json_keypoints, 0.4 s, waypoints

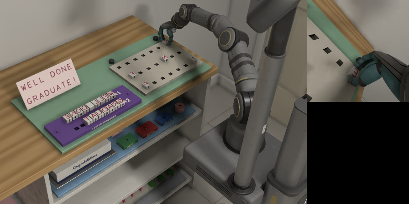R 674 -193 43, 0 0 -100, 100 3 0, 31, tips 13 17 105, 18 61 105, 3 61 105. Base. Camera -519 987 1146, 55 -51 -66, -66 -75 3
{"arm": {"points": [674.5, -192.9, 162.7, 648.8, -193.8, 42.7, 700.0, -192.1, 42.7], "thumb": [12.9, 17.3, 104.8], "index": [17.6, 60.9, 105.4], "middle": [3.1, 61.2, 105.2]}, "base": [0.0, 0.0, 0.000]}

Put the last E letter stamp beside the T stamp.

{"arm": {"points": [674.6, -193.0, 159.4, 659.3, -193.6, 39.5, 689.6, -192.6, 39.4], "thumb": [13.0, 26.2, 103.1], "index": [17.6, 53.6, 105.4], "middle": [3.1, 56.8, 105.3]}, "base": [0.0, -0.1, 0.000]}
